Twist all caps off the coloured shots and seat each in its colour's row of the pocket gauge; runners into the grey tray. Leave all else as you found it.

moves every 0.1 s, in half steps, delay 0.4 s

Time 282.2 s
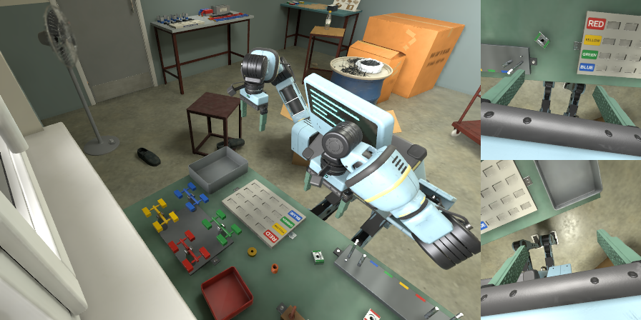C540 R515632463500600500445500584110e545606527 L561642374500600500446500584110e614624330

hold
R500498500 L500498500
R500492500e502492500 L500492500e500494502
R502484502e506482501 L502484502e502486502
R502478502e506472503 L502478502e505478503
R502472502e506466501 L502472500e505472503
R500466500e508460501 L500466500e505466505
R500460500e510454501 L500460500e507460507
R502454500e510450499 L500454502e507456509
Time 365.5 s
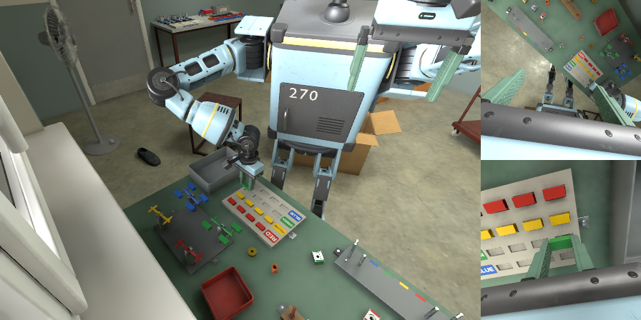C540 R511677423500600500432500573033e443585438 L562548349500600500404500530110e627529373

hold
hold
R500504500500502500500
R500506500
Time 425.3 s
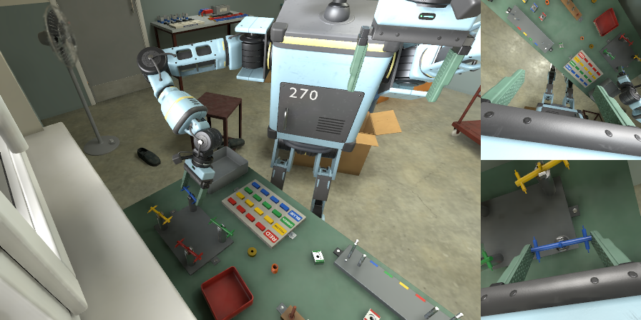C540 R461668403469591475437500578091e432579464 L562548349500600500404500530110e627529373

R507448523514498484500
R510468545517498479500
R510490561519500477500
R512508571521500477500
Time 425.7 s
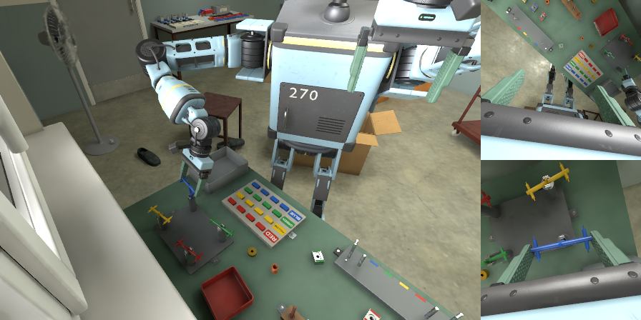C540 R461656403471593477437500577091e431574468 L562548349500600500404500529110e627529373

R514518575523498475500
R514518575522498473500
R514516575524498472500
R512514575524498472500
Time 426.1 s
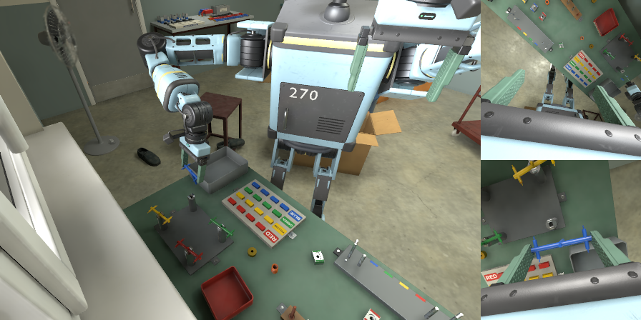C540 R463651413486598489436499577091e429571478 L562548349500600500404500530110e627529373

R512516573524498472500
R513518569522498473500
R511526553521498475500
R509534535521498477500
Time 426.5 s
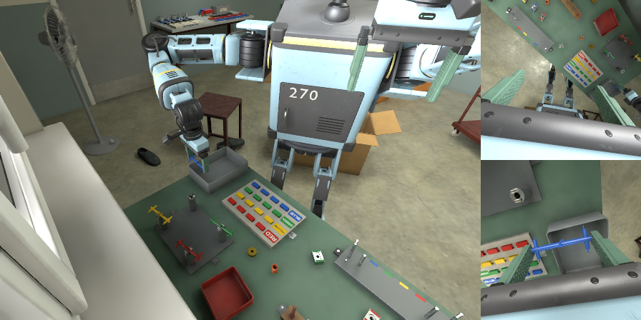C540 R466654430506600506434499575091e430573490 L562548349500600500404500530110e627529373

R506534517519498479500
R505528507516498482500
R503520504512500486500
R502512502509500491500
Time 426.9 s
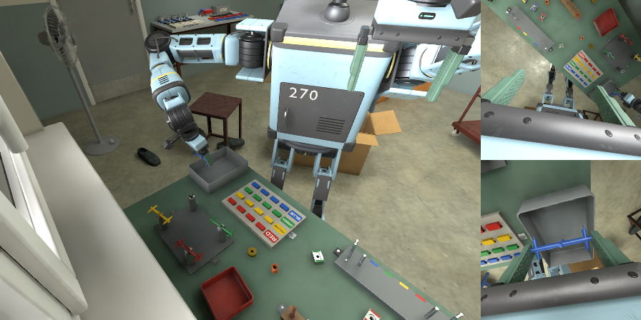C540 R469659443525594523433500574091e431574496 L562548349500600500404500530110e627529373

hold
hold
R500500500500500500500
hold
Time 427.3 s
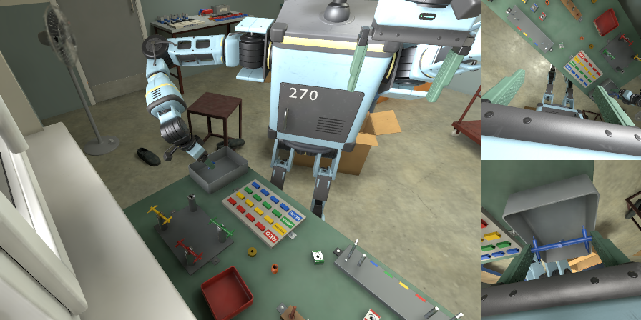C540 R469665445536587533433500574091e430576489 L562548349500600500404500530110e627529373

R500502500
R500512500
R500526500
R502542502
R502554502
R504552501
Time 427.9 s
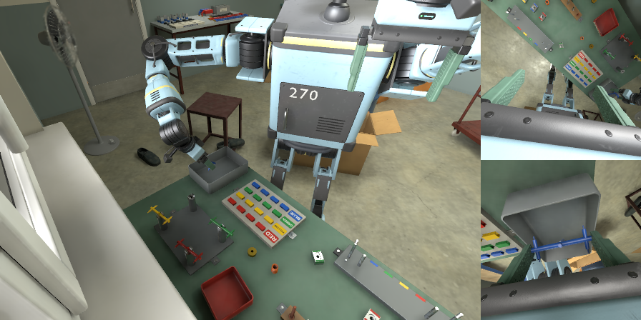C540 R470666445537586534432500574091e430576488 L562548349500600500404500530110e627529373

R504542499
R502528500
R500516500
hold
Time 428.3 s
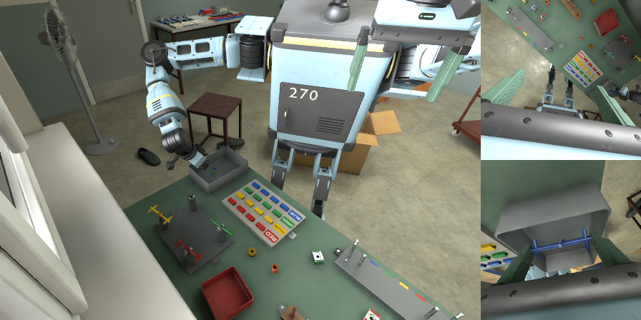C540 R470675445537586535432500574091e430579483 L562548349500600500404500530110e627529373

hold
hold
R502502502500500500510
R500502502500500500508
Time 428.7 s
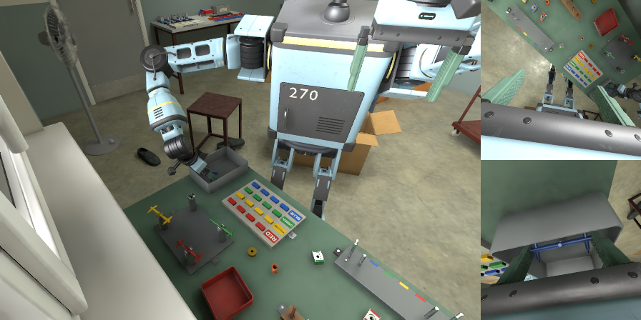C540 R470680445537586535432500574091e430581480 L562548349500600500404500530110e627529373

hold
hold
R500492498
R500480498
R497460494
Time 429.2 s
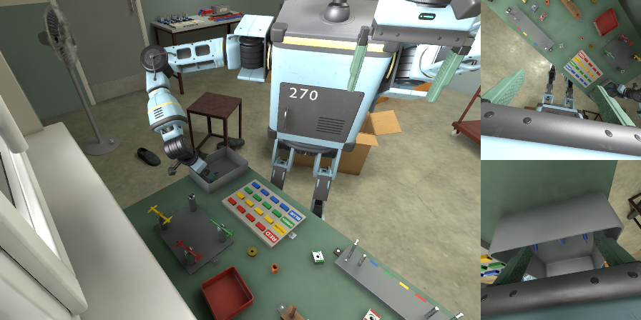C540 R471681445537586535432500574099e430581480 L562548349500600500404500530110e627529373

R495438493
R497430478496500503500
R504438455493500507500
R515458433488500514511
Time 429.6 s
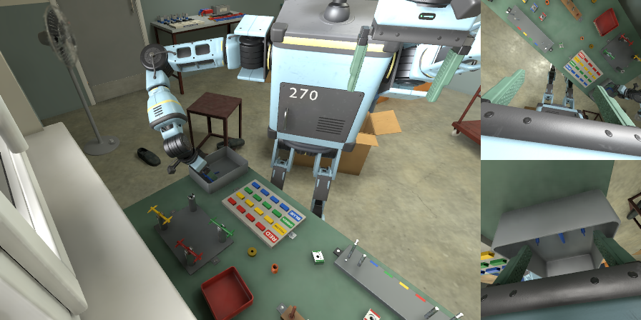C540 R470678445537586534432500574099e430580481 L562548349500600500404500530110e627529373

R523484418484498518500
R524500410480498519500
R526502408479498521500
R526502410477498523500e512496424
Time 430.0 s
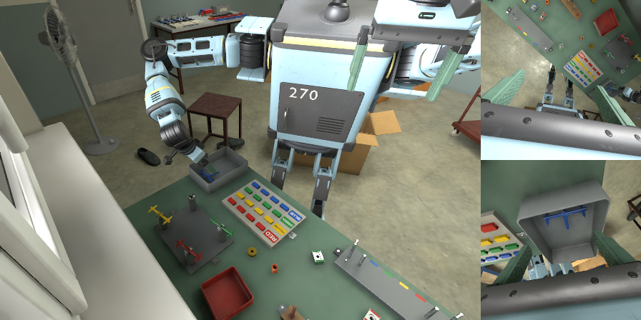C540 R470664438534589531432500574099e429577485 L562548350500600500404500530110e627529373

R526502408475496524500
R524502408475496526500
R524504410475498526500
R524500408475498526500
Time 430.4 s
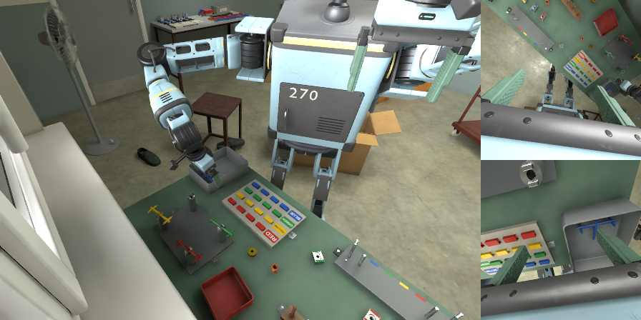C540 R476663419519597518431500573110e430577471 L562548349500600500404500530110e627529373

R524498408475498526500e534500421
R524498412475496524500e538500424
R523500416477496523500e539504430
R520498425479498521500
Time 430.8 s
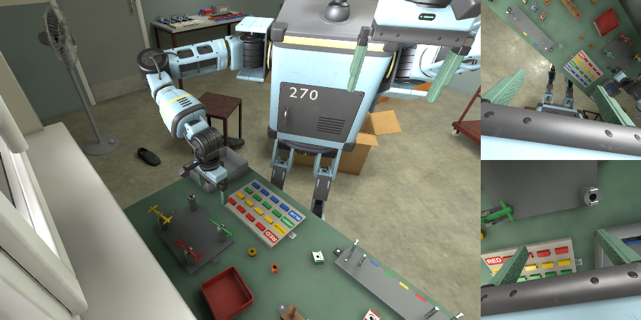C540 R481664399500600500430500571110e434577454 L562548349500600500404500530110e627529373

R516500437480498519500
R510500454484498516500
R507504475487498512500
R503504490491500507500
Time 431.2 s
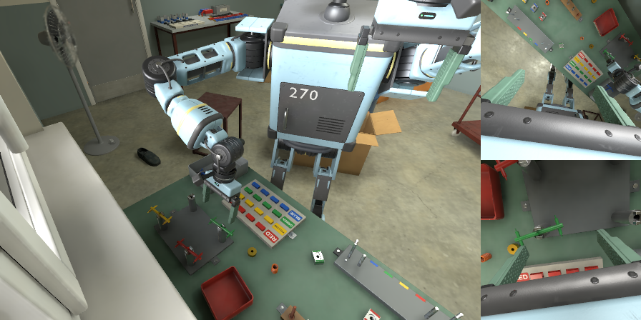C540 R486664380483597482428500569110e442577438 L562548349500600500404500530110e627529373

hold
hold
R500500500
hold
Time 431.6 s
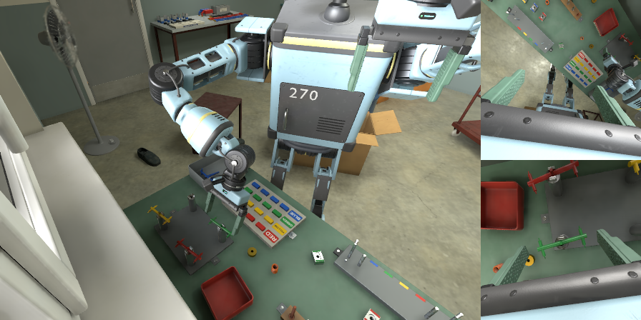C540 R489664371473592471427500569110e448580430 L562548349500600500404500530110e627529373

R500506500500496500500
R502518500500492500500
R500526500502490500500
R502528500502488500500
R502524500500490500500e504506497
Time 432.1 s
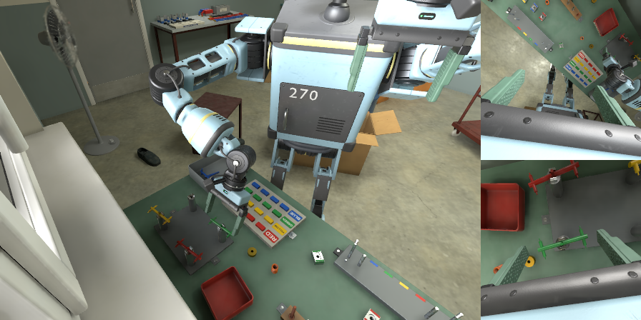C540 R489664371472591470427500569110e449580430 L562548349500600500404500530110e627529373

R502516500
R500508500
hold
hold
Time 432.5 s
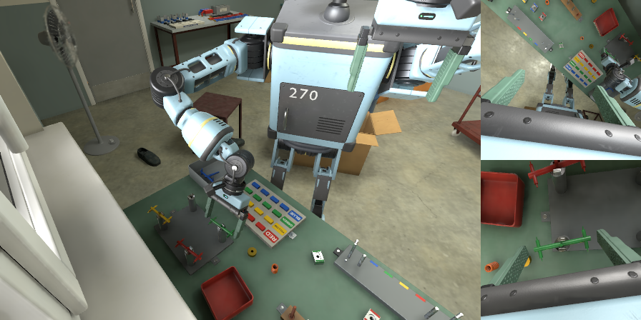C540 R489670371475592469422500563110e449582430 L562548349500600500404500530110e627529373

R500498500500500500465
hold
hold
hold
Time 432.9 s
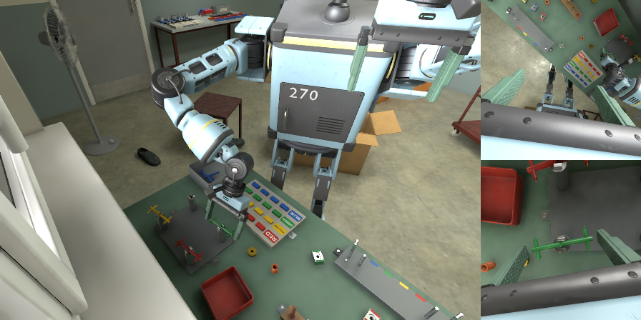C540 R489672371475592469421500562110e449583429 L562548349500600500404500530110e627529373

R502500498
hold
R502498498
R502490498
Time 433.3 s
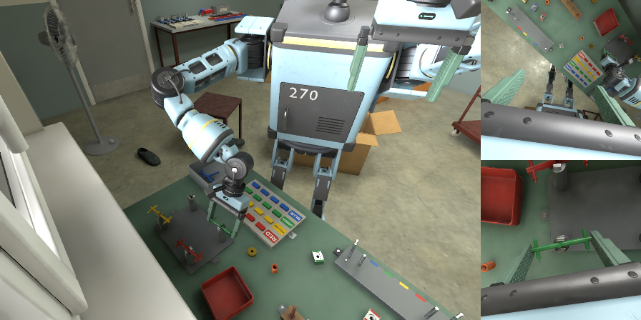C540 R489671371475592469421500562091e449583429 L562548349500600500404500530110e627529373

R502476498
R502452498
R502430500
R501412508501502496500e482448517
R499410522507502491500e478444527
R492444556514502486500e466464547
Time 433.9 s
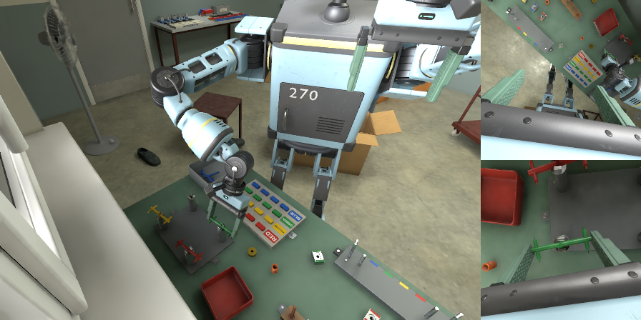C540 R489669371475592469421499562091e449582430 L562548349500600500404500530110e627529373

R484488591520504483500e457488567
R481512610522506481500e454502579
R481512610523506479500e459504586
R483514611525506476500e464506590
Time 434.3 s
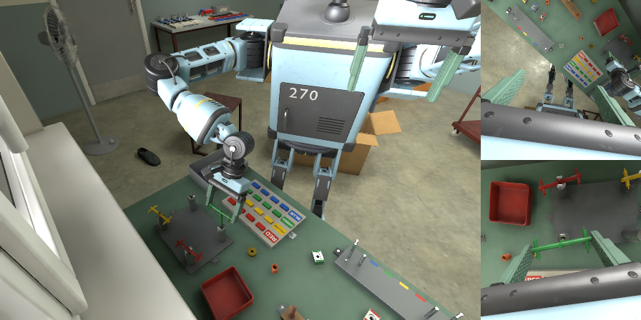C540 R489652373477593471422500563091e445572434 L562548349500600500404500530110e627529373

R483514613527506476500e468506593
R483516613529506474500e475508594
R483512611529506474500
R483512611527506474500
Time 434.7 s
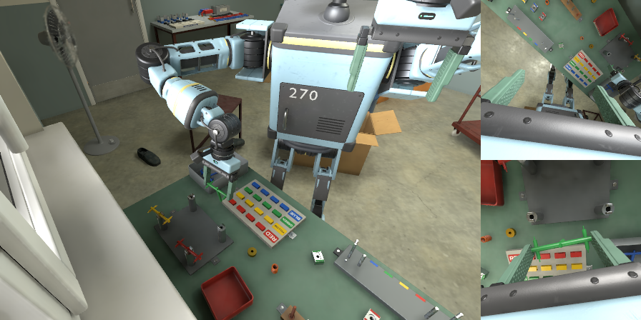C540 R485651395490599486424501565091e436571450 L562548349500600500404500530110e627529373

R483510611527504476500
R483510609525504476500
R484514603525506478500
R488530576524506481500
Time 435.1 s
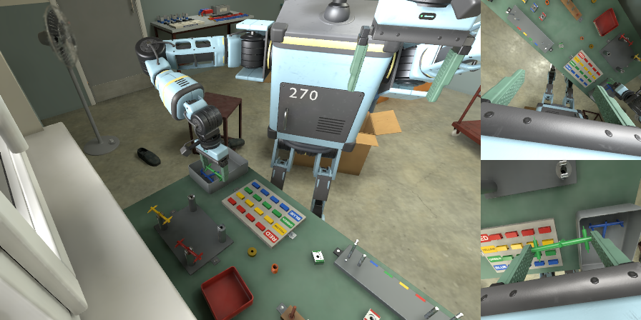C540 R482654419509599506428502569091e430573471 L562548349500600500404500530110e627529373

R496544543520504483500
R500542518514502486500
R501528504509502491500
R500512500505502495500
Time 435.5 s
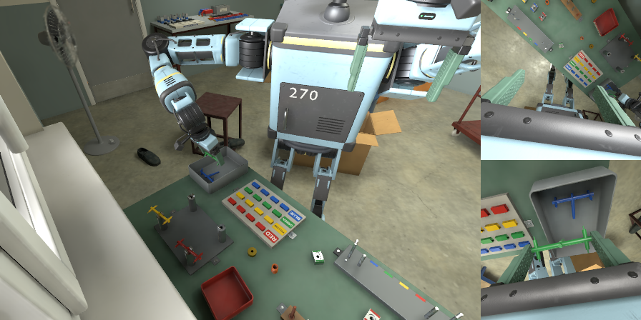C540 R478657443527593524431501572091e430575492 L562548349500600500404500530110e627529373

R500504500
hold
R500500500
R500502500
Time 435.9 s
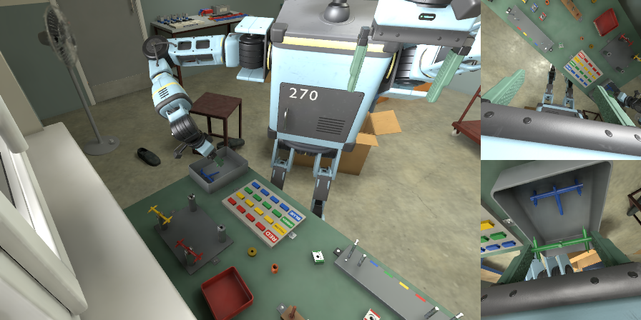C540 R478665448537587534433500574091e430577490 L562548349500600500404500529110e627529373

R498512500
R498524498
R498542498
R497554496
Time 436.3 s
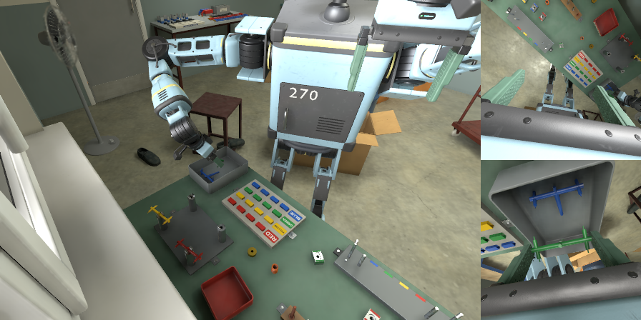C540 R478665448538586534433500574091e430577489 L562548349500600500404500530110e627529373

R495552497
R497542496
R498528498
R498516500500498502500
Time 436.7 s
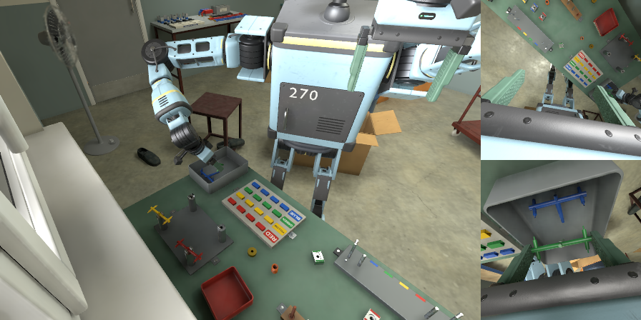C540 R477672448538586535433500574091e430578486 L562548349500600500404500530110e627529373

hold
R500504502500500500500
hold
hold
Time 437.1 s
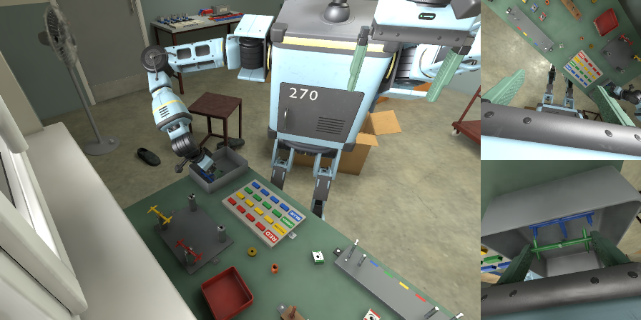C540 R477680448538586534433500574091e430582481 L562548349500600500404500530110e627529373

R500500500
hold
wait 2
R500500500500500500510
R500500500500500500508
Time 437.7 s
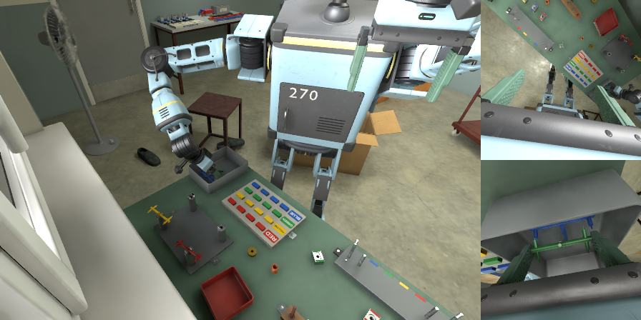C540 R476681447538586535432500574091e430582480 L562548349500600500404500530110e627529373

hold
hold
hold
R500490500
R500478500
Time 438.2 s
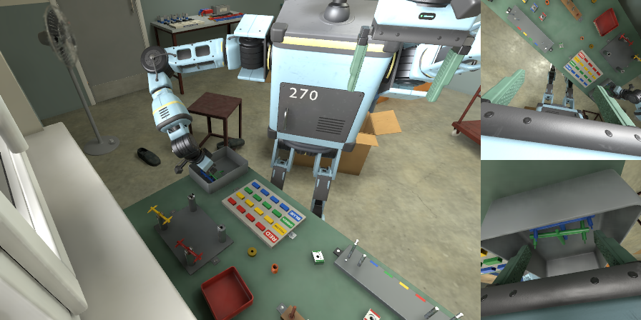C540 R476681447538586535432500574099e430582480 L562548349500600500404500530110e627529373

R497456496
R493436493
R483432478495500505500
R474442459489500510511
R464464440486498514500
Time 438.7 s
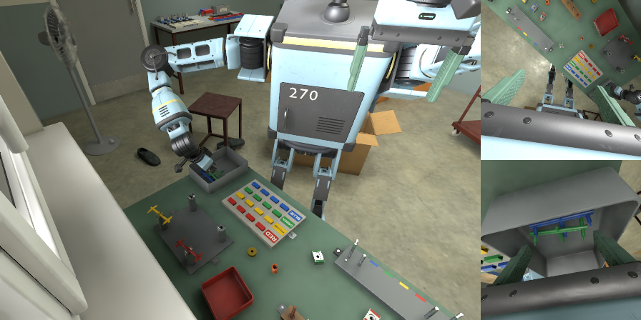C540 R476678447538586535432500574099e430581482 L562548349500600500404500530110e627529373

R457486425484498518500
R454500417481498521500
R452504418479498523500e499492462
R451504420477498523500
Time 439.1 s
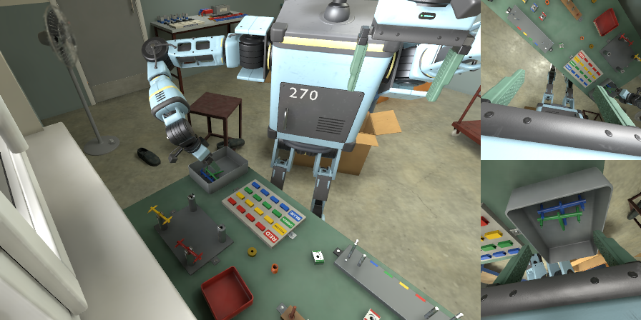C540 R473665442534589531432500574106e430577488 L562548349500600500404500530110e627529373

R452502418475498526500
R452502418475498526500
R450502418475498526500
R450500418475496526500
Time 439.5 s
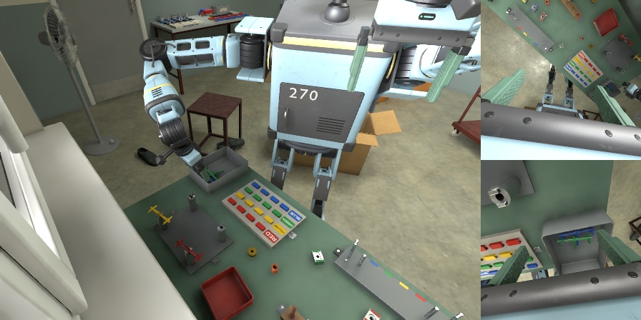C540 R463664426520596519431500573110e429576481 L562548349500600500404500530110e627529373

R453500420475496526500e505498465
R455500421475498526500e505498465
R457498425477500523500e506502467
R464500440481498521500e506506473
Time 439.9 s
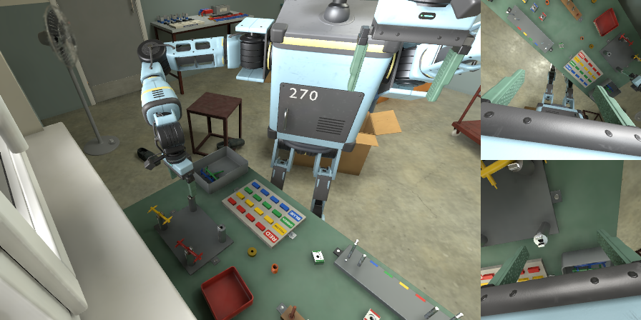C540 R452664408501600500430501571110e430576474 L562548349500600500404500530110e627529373

R471500449480498519500
R479502467484498516500
R490506483489498512500
R495502493
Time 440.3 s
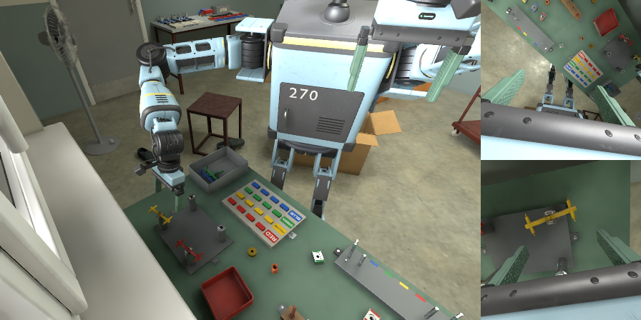C540 R443664391483597483429500570110e431576466 L562548349500600500404500530110e627529373

hold
hold
R500512502500494500500
R500524502500488500500
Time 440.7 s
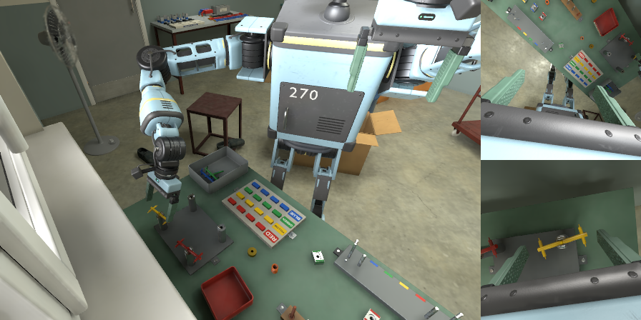C540 R438665383473592472428500569110e432578463 L562548349500600500404500530110e627529373

R500528502500484500500
R500526502500484500500
R500520500
R500512500
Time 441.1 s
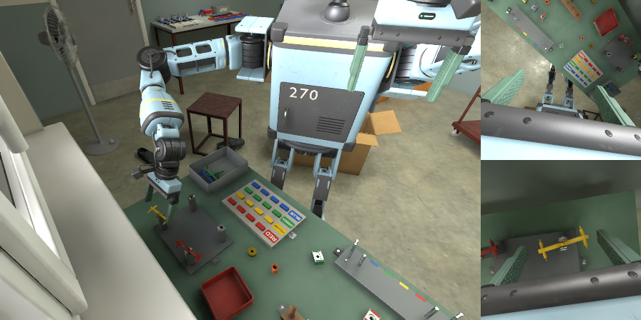C540 R438665382473592471426500568110e432578463 L562548349500600500404500530110e627529373

R500506500
hold
hold
R502500500500498500465
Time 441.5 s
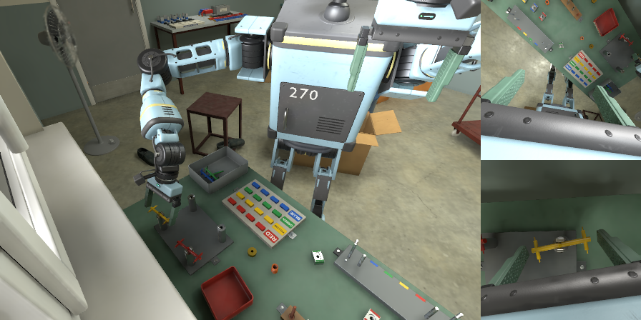C540 R438671383476592468420500560110e432580463 L562548349500600500404500530110e627529373

hold
hold
hold
hold
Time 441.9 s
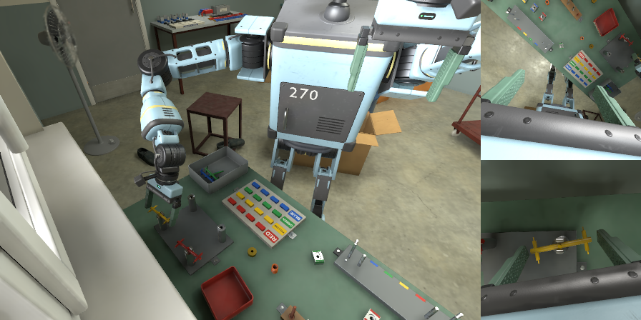C540 R438672383476592468420500560110e432580463 L562548349500600500404500530110e627529373

hold
R500498500
R500488500
R500474500
R500452500
R500430502e493470521
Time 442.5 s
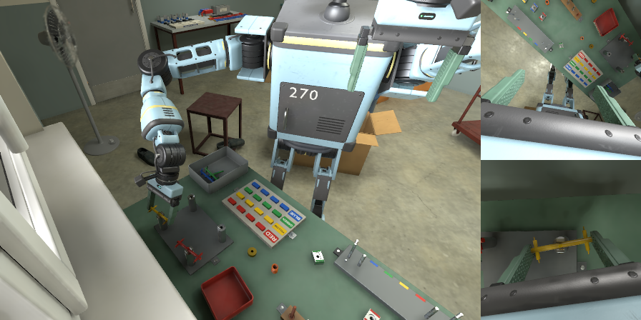C540 R438672383476592468420500560091e432580463 L562548349500600500404500530110e627529373

R505414509503502495500e492462527
R513414522509504493500
R534448554514504488500
R550488584518504483500
